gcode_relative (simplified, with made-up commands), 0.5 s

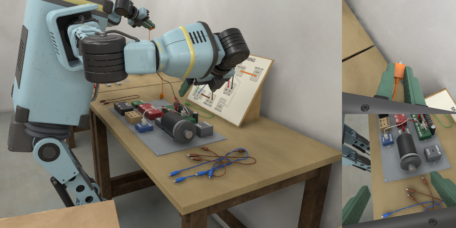R 303 -487 251, 0 71 -71, 100 -1 -1, 100. L 516 335 361, 83 22 -52, 50 -72 48, 16. Base. Camera -190 -1262 518, 43 83 -35, 89 -46 0

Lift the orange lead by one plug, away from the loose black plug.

T2 G91 G1 X-1.3 Y8.4 Z-67.1 A0.0 B0.0 C-0.4 S0.0
